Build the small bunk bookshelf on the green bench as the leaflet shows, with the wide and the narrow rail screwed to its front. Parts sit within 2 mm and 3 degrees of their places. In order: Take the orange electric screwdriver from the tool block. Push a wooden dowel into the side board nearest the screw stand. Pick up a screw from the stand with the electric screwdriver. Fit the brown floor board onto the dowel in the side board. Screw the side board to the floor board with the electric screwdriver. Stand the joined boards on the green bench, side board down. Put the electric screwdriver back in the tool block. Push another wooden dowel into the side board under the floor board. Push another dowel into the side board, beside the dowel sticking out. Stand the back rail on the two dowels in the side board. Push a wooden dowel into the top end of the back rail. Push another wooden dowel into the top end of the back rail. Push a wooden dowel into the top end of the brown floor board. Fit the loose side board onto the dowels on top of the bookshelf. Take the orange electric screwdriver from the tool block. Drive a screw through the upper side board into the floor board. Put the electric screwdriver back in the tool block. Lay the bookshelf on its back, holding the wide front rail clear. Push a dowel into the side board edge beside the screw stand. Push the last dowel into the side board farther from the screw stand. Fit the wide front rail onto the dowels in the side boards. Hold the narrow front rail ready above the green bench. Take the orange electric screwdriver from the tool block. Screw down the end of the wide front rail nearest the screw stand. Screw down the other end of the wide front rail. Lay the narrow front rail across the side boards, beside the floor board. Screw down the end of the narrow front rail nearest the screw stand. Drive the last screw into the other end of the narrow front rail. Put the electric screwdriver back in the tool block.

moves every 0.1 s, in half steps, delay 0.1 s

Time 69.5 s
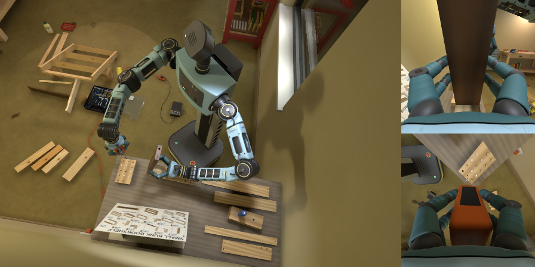C566 R415797354498600500419499441034t519477630i519527631m481524631r481475631e429754429 L461791331404476516518496598056t519535630i519463631m481463631r481535631e573757320

Ri503444448m504446453r503555448 L510380477512514534500
Ri503444448m504446453r503555448 L510380477512516536500
R500494504497500499500i503444448m504446453r503555448 L509382475514516535500
R497480508491500493500i503444448m504446453r503555448 L509382475514514535500
R493462514482500483500i503444448m504446453r503555448 L509384475514514535500
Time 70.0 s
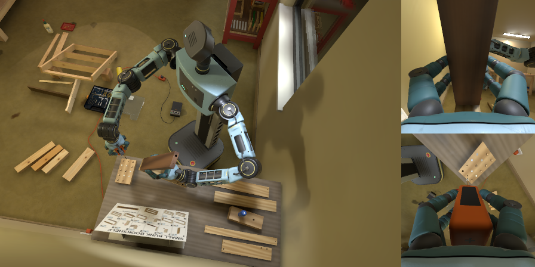C566 R415796354499600498419499441034t519477630i519527631m481524631r481475631e428754430 L463766325416450522530492595056t519535630i519463631m481463631r481535631e574753320

R488444518475502476500i503444448m504446453r503555448 L508384477517514536500
R485434521470502469500i503444448m504446453r503555448 L508390477517514536500e475490491
R483430522467504466500i503444448m504446453r503555448 L508396477519516536500e468490489
R483430522467502466500i503444448m504446453r503555448 L510404477518516534500
R484430519467502466500i503444448m504446453r503555448 L509410475520514533500
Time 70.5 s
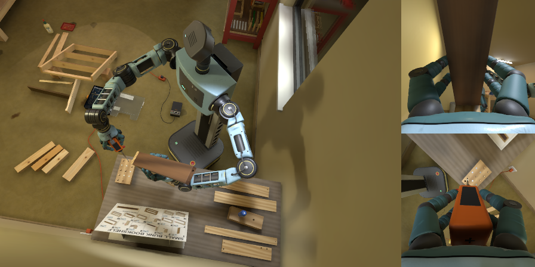C566 R412782357523594475418504442034t519477630i519527631m481524631r481475631e420755440 L465740318438425522545489589056t519535630i519463631m481463631r481535631e570751319

R484430519466502464500i503444448m504446453r503555448 L510416477520514533500
R484428519468502463500i503444448m504446453r503555448 L510422477522514534500
R485430521468502463500i503444448m504446453r503555448 L509428479522516534500
R485430521469502465500i503444448m504446453r503555448 L508436477524516531500
R485432521469502465500i503444448m504446453r503555448 L508442477524514531500
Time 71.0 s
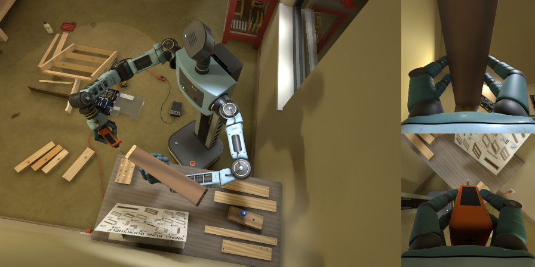C566 R409767360545576453420512442034t519477630i519527631m481524631r481475631e417756448 L468725312461409514558487581056t519535630i519463631m481463631r481535631e563752317

R484430519468502463500i503444448m504446453r503555448 L508448477525514531500
R486432519468502463500i503444448m504446453r503555448 L509454479525514529500
R486432519468502463500i503444448m504446453r503555448 L508462482523514525500e460500497
R486432519469502465500i503444448m504446453r503555448 L506472487519510520500
R486432519468500463500i503444448m504446453r503555448 L504480494512506513500
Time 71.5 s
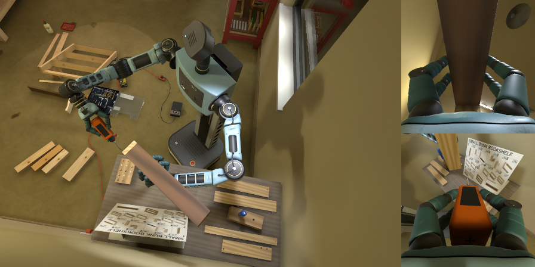C566 R406753362560552439422518440034t519477630i519527631m481524631r481475631e415758451 L469717306479402502567487573056t519535630i519463631m481463631r481535631e555752316

R486432519468500463500i503444448m504446453r503555448
R488432518468500463500i503444448m504446453r503555448 Lt499456480i500563459m500562459
R490432517468500463500i503444448m504446453r503555448
R490434517468500463500i503444448m504446453r503555448
R490434517470500463500i503444448m504446453r503555448
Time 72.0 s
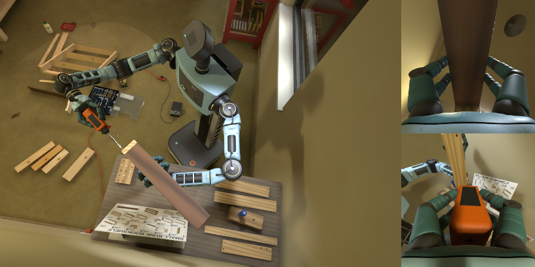C566 R403738365569518430428524435034t519477630i519527631m481524631r481475631e416760452 L469716306481402499568487572056t518535630i519463631m481463631r481535631e554752316

R493432514470500464500i503444448m504446453r503555448
R502436506472500468500i503444448m504446453r503555448
R524452484479500476500i503444448m504446453r503555448
R540468471i503444448m504446453r503555448
R535482475i503444448m504446453r503555448 L503496503
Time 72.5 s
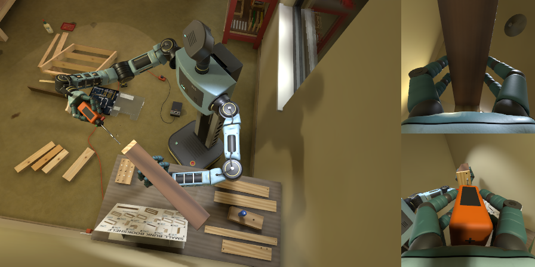C566 R404726363570491430433526430034t519477630i519527631m481524631r481475631e418763449 L469716306481402499568487572056t518535630i519463631m481463631r481535631e554752316

R521492487497500499500i503444448m504446453r503555448
Ri503444448m504446453r503555448
Ri503444448m504446453r503555448
Ri503444448m504446453r503555448
Ri503444448m504446453r503555448
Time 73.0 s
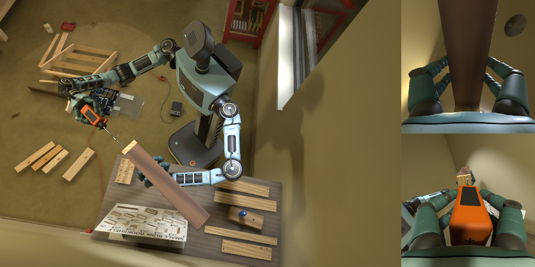C566 R406725361570490430434526430034t519477630i519527631m481524631r481475631e418764448 L469716306481402499568487572056t518535630i519463631m481463631r481535631e554752316

Ri503444448m504446453r503555448
Ri503444448m504446453r503555448
R505498507i503444448m504446453r503555448 L504496505
R505498507i503444448m504446453r503555448
Ri503444448m504446453r503555448
Ri503444448m504446453r503555448 L502494506
Ri503444448m504446453r503555448
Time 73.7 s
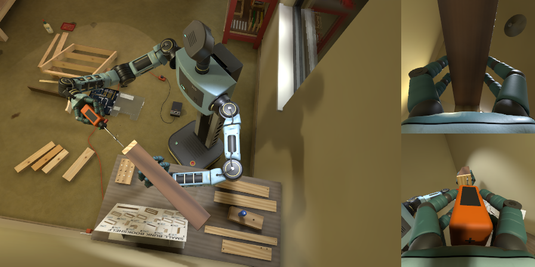C566 R407725361570490430434526430034t519477630i519527631m481524631r481475631e418764448 L470716306481402499568487572056t518535630i519463631m481463631r481535631e554752316

Ri503444448m504446453r503555448
Ri503444448m504446453r503555448 Lt501456480i499563459m499563459r499439459
R507494501i503444448m504446453r503555448 Li499563459m499563459r499439459
R512492497i503444448m504446453r503555448 Li499563459m499563459r499439459
R514490492i503444448m504446453r503555448 Li499563459m499563459r499439459
R518492491i503444448m504446453r503555448 Li499563459m499563459r499439459
